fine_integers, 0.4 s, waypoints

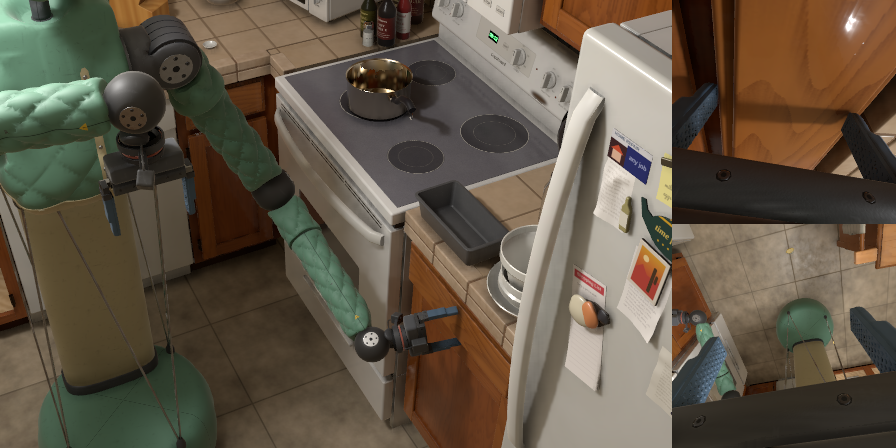R 735 30 1470, 0 0 -100, 0 -100 0, 110. L 587 751 744, 32 93 17, -1 -18 98, 110. Camera 1838 -196 2368, -69 34 -64, 44 90 0
73493,3021,146975,31399,4,-24,11000,58717,75066,74397,3579,18630,22333,11000

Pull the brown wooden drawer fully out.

73441,3112,146932,31402,8,-18,11000,58748,73924,75378,3668,18027,23091,11000
